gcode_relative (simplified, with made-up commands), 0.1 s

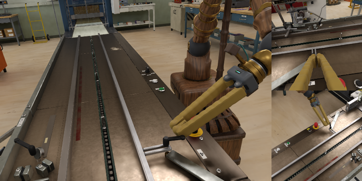R 420 920 72, 81 10 -57, 12 -99 0, 0. Camera 559 1362 412, -6 -90 -44, -99 9 -7

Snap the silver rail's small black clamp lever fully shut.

G91 G1 X-5.3 Y-6.0 Z9.5 A-0.1 B0.1 C0.6 S40.0
